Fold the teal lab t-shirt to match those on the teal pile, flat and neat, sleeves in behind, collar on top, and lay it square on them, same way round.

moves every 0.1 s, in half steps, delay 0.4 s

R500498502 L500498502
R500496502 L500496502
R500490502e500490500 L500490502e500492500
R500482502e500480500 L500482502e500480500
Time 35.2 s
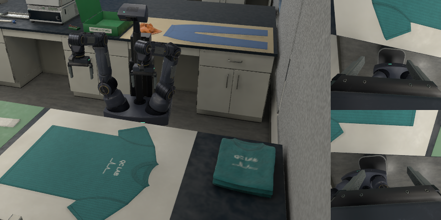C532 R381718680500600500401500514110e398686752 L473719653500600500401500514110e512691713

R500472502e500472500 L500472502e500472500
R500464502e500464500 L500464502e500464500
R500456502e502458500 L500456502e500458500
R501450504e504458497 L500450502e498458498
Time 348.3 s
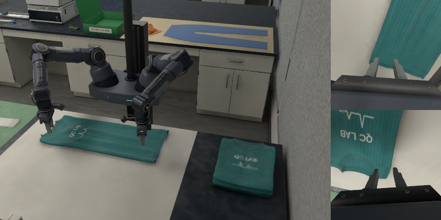C532 R351759607499600508505508400037e330677674 L473758580500600507495493600037e523666627

R567496499498464498500 L457496568500464498500e470478504
R563498497500466498500 L456498562500466500500e471486498
R559500498500468498504 L457500558500466500504
R557502499500468500500 L458502554500468500500
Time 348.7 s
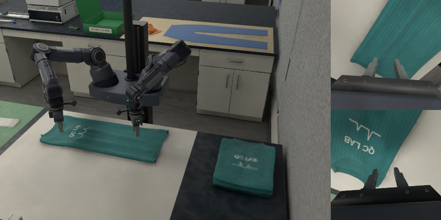C532 R367757606499600501535502407042e333676671 L462756599500600501465499594042e518654633

R555504499500468500500e523516473 L457504550500468500500
R555506497500470500500 L459506547500470502500
R551508498500472500500 L460508545502470502500
R547508499500472500500 L462510543502472500500
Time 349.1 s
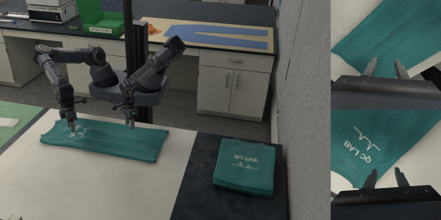C532 R380757605499600500557501418046e338677665 L453756612501600500442500582046e510650633

R545510499498474500504 L463510540500474500503
R542510497498476498500 L464510536500476500500
R540510498500478498500 L468510533500478500504
R536510499500480500500 L470510531500480500500
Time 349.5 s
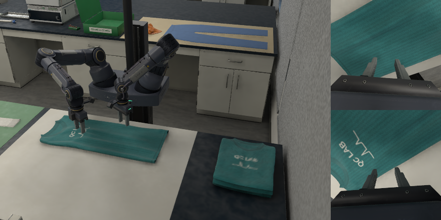C532 R392759604499600501574501433046e343680660 L444758622500600501425499567046e502649632

R535512499500480500500e519518482 L471510528500480500500
R533510499500480500500e519520482 L472510524500482500500
R528510498500484500500 L476510521500484500500
R526508499500486500500 L478510521500484502500e474508495
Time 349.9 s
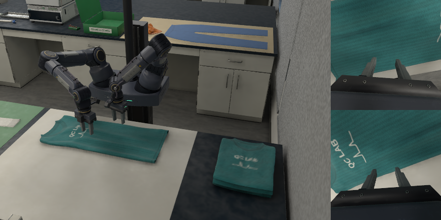C532 R401761603500600500585500447050e348682656 L436760629500600501415500553050e493649631

R525508501500486500500 L480510520498484502500e476508495
R523508501498486500500 L481508518500486500500
R522508500498486500503 L481508516500488500503
R520508500500488500500 L481508516500488500500
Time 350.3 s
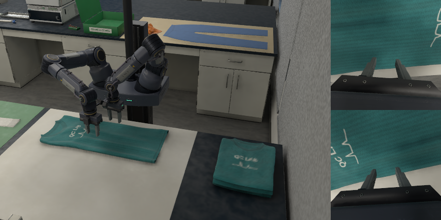C532 R407764602499600500591501459050e352685652 L431763634500600501409500541050e486649631

R520508500500490500500 L485508515500490500500
R512504500500492500500 L489504508500494500500
L496500503
hold
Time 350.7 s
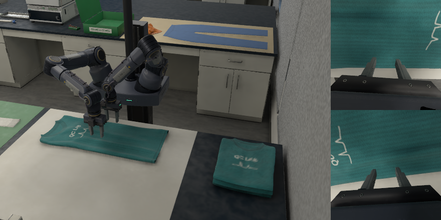C532 R412766602499600500595501469050e355686650 L426765637500600501405500531050e480650630

hold
hold
hold
hold
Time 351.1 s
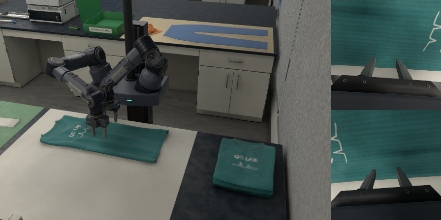C532 R414767602499600500596501473053e356687649 L424766639500600501404500527053e478651631

hold
L500500500
R500498500
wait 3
R501522504 L500522502
R501546504 L500546502
R500558502e501538494 L500556500
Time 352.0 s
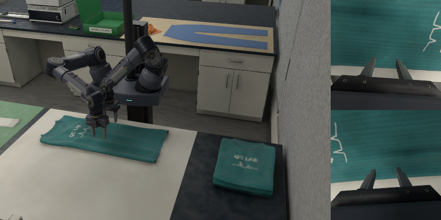C532 R414767602499600500596501473053e356687649 L424766638500600501404500527053e478651630

R500552502e503536493 L500552500
R501532504e503524495 L502532502
hold
R502498502498500500497
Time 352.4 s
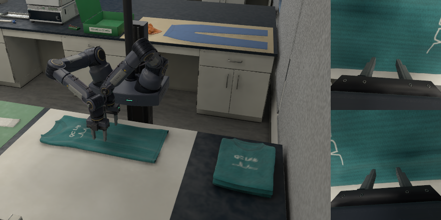C532 R414775602499600500596501473053e356691648 L424774638500600501404500527053e474655628

R502498502500500500496
R500498502500500500509 L500500502
hold
hold
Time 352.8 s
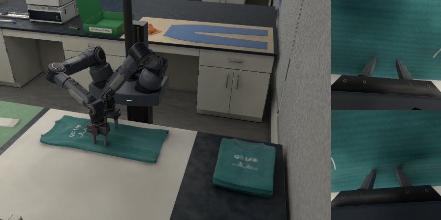C532 R414779602499600500596501473053e357694648 L424778638500600501404500527053e472658627

hold
hold
R500500500
R500504500 L500502502
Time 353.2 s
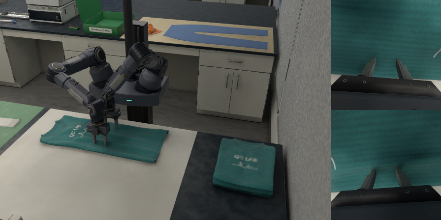C532 R414779602499600500596501473052e357694648 L424778638500600501404500527053e471658627

R502506502 L500504502
R502506502 L500506502
R500506502 L500506502
R500506502 L500506502
R500506502 L500504502
R500506502 L500504502
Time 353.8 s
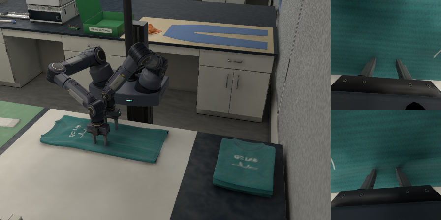C532 R414780602499600500596501473052e357695648 L424779638500600501404500527053e471658627

R500506502 L500504500
R500506502 L500506500500500500497
L500506502
L500506502
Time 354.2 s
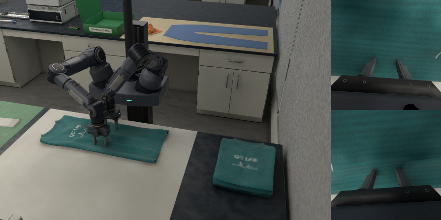C532 R414781602499600500596501473052e357695648 L424780638500600501404500527053e470659627

L502504502498500500496
L502504502500500500509
R498506502 L502504502500500500500
hold
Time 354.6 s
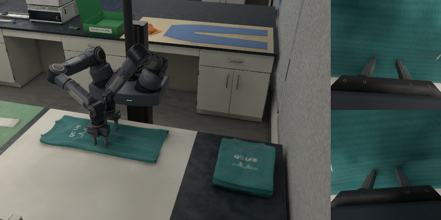C532 R414782602499600500596501473052e357695648 L424781638500600501404500527053e469660626

hold
hold
hold
hold
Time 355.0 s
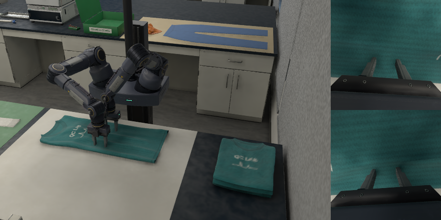C532 R414782602499600500596501473052e357695648 L424781638500600500404500527051e469660627

R500506502500500500495 L502504502500500500495
R500504502
hold
R500506502
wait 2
R498506502500500500495 L500506502500500500495
hold
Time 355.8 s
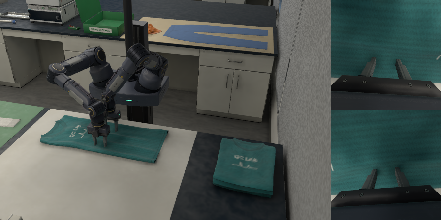C532 R414782602500600500596500473047e357696648 L424781638500600500404500527047e469660627

R498504502 L502504502
hold
R498506502500500500494 L502504502500500500494
hold
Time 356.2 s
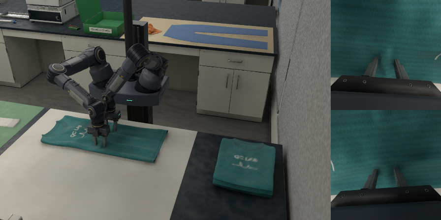C532 R414782602500600500596500473042e357695648 L424782638500600500404500527042e469660627

hold
hold
R501506504500500502495 L500504502500500500495
hold
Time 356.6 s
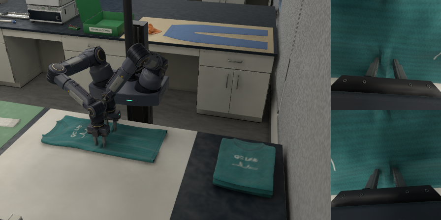C532 R414782602500600499596500473036e357695648 L424781638500600500404500527036e469660627

hold
L502506502
R498506502500500500495 L502504502500500500495
hold
hold
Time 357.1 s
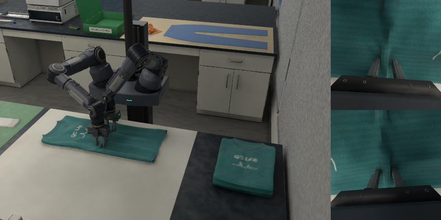C532 R414782602499600499596501473032e357695648 L424781638500600500404499527032e469659627

hold
R500506502500500500494 L502506502500500500494
hold
L502504502
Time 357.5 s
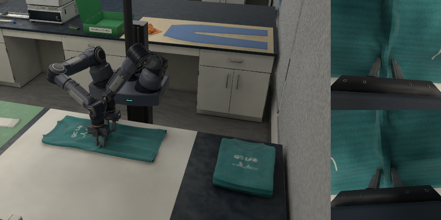C532 R414782602500600499596500473027e357695648 L424781638499600500404499527027e469659627

hold
R499506504500500500495 L502504502502500500495
hold
hold
hold
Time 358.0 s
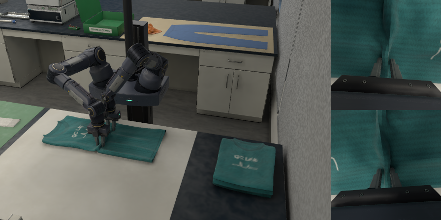C532 R414782602500600499596500473022e357695648 L424781638499600500404499527022e469659627

L500506502
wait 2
R500506502502500502491 L502504502500500498491
R500506502502500502491 L502504502500500498491
R499506504500500500491 L500506502500500500491
hold
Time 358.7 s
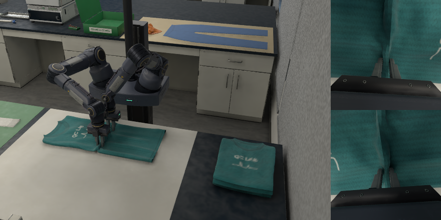C532 R414782602500600499596500473017e357695648 L424781638499600501404499527017e469660626

L502504502500500500495
R500506502500500500495 L502506502500500500495
R500506502500500500495
R498506502500502500495
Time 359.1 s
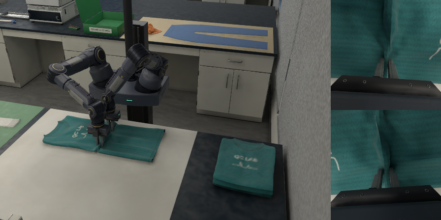C532 R414781602500600499596500473009e357695648 L424781638500600501404500527010e469660626

hold
hold
hold
hold
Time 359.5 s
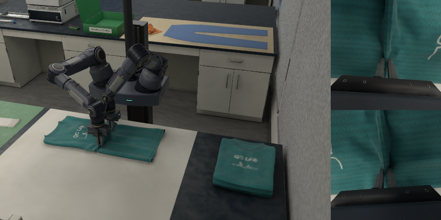C532 R414781602500600499596500473006e357695648 L424782638500600501404499527008e469660626

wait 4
R500496502 L502496502
R500488502502500502500 L503486504
R500480502 L503480504
R500474502500500500500 L500476502
R500472502 L500474502498500500500
R500472502 L501472504
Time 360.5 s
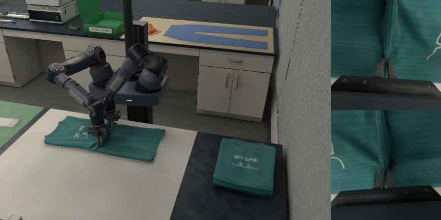C532 R414781602499600500596500473005e357695648 L424780638500600501404500527007e470659627

R500470502 L501470504
R500468500 L500468502500500498500
R500466500502500500500 L502466502
R500462500e498490502 L500462502
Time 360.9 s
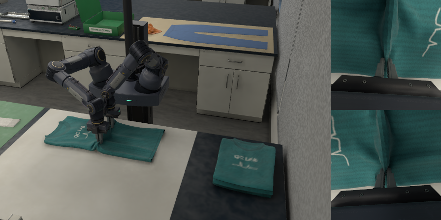C532 R414776602500600500596500473005e357692648 L424776638500600500404500527007e472656628

R500458502 L500460502
R500456502 L500456502
R500452502 L502454502
R502448500 L500450502e529482512
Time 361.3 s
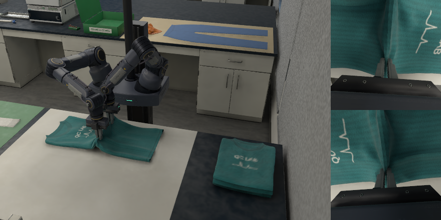C532 R414768602500600501596500473005e356687649 L425768638501600500404501527007e476651631

R500446502 L500446502e529482514
R500444502 L500444500e528478517
R500440502 L500442502e526476519
R500440502 L500440502e527478521
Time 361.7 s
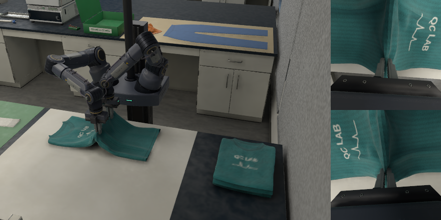C532 R414759602500600501596500473005e356683650 L425759638500600500404501527007e480647634

R500438502 L500440502e525480523
R500436502 L500436502e525480523
R500436502 L500436502
R500436500 L500438502
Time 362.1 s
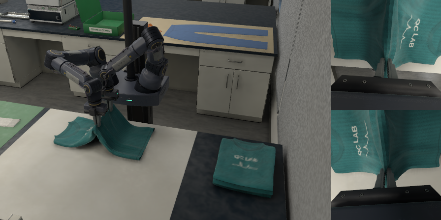C532 R414745602500600501596500473005e356676653 L425745638500600500404500527007e488640639

R500434502e507478507 L500436502
R500434502e509478506 L500434502
R500438502e511478506 L500438502
R502438502e511478506 L500440502
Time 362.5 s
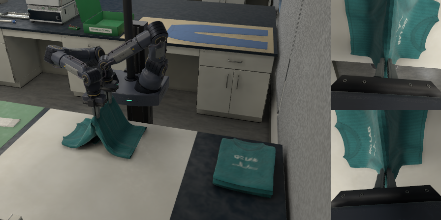C532 R414732601500600501596500473005e357669655 L425732638500600500404500527007e493636644

R500440502e511480506 L500442502
R500442502e513480505 L500442502
R500446502e513482503 L500444502
R500448502e513484503 L500448502
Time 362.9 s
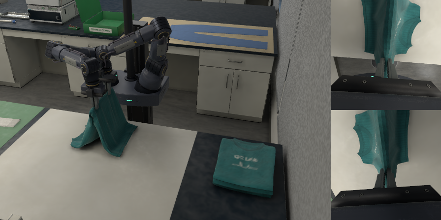C532 R414718601500600501596500473005e359665656 L425718638500600500404500527007e497632650

R500450502 L500452502
R500454502 L500454502
R500458502 L500458502
R500460502e516480507 L498462502
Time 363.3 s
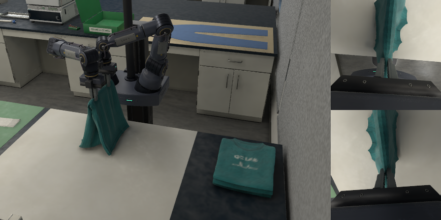C532 R414707601500600501596500473005e361660658 L425706638500600500404500527007e499630654

R500464502e518474511 L500464502
R500466502 L500464502
R501468504 L500468502
R501472504e513484505 L500472502
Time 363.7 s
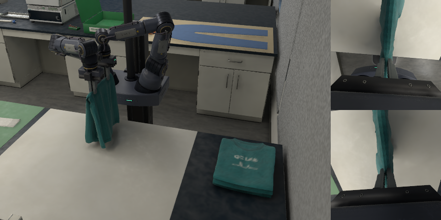C532 R414698601500600501596500473005e365656659 L425698638500600500404500527007e500629656

R500472502e516482509 L500474502
R500474502e516486507 L501476504
R500476502 L501478504
R498478502 L500478502
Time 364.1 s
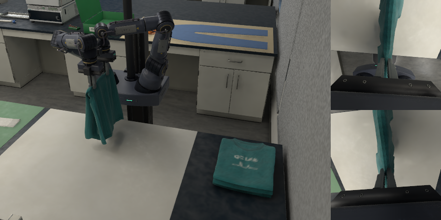C532 R414691601500600501596500473005e368652661 L425691638501600500404501527007e500628657

R498486502 L500486502
hold
hold
hold
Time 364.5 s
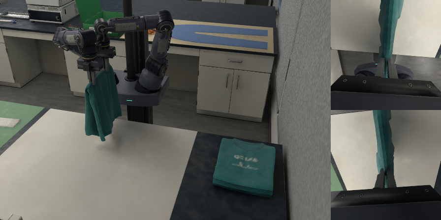C532 R414686601500600501596500473005e370650662 L425686638501600500404501527007e500628658

hold
hold
hold
hold
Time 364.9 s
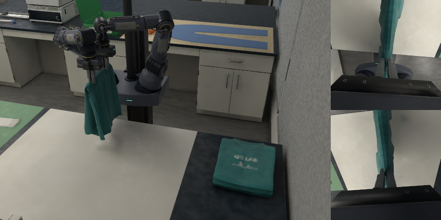C532 R414686601500600501596500473005e370650662 L425685638500600500404500527007e500628658

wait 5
R501496504500506500500 L506496501498506500500
R501494504500510500500 L513494502498510500500
R501492506500512500500 L516492501500512500500
R501492506500514500500e507490507 L518492500500512500500
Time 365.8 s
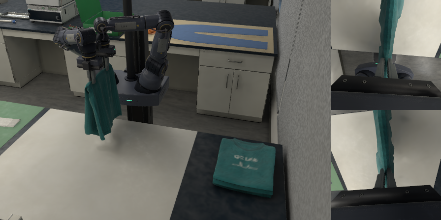C532 R414686601500600501596500473005e370650662 L425685638501600500404501527007e500628658

R501492506500514500500e508486509 L518492498500514500500
R502492508500516500500e508486509 L520492500500516500500
R502490510500516502500 L522492500500516500500
R502490510500518502500 L523492501500518500500
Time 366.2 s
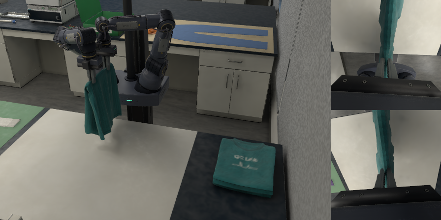C532 R414685602500600501594500466005e371648663 L427684638500600499406500534007e503627660

R502490512500520502500 L525490501500520502500
R503490514500522500500 L527488501502522502500
R506488517500522502500 L531488500502524502500
R504486520500524502500 L533488499500526502500
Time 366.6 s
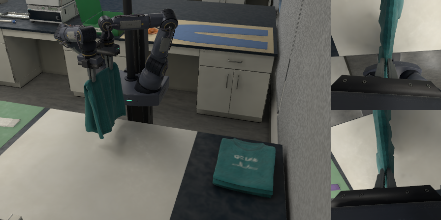C532 R414683603499600501590501455005e372646665 L432683637500600499410500544007e506627662

R507486523502528502500 L535488501500526502500
R507486525503530504500 L535486501502528502500
R508486527503530504500 L537484501502530502500
R510484531503530504500 L539484500503532504500
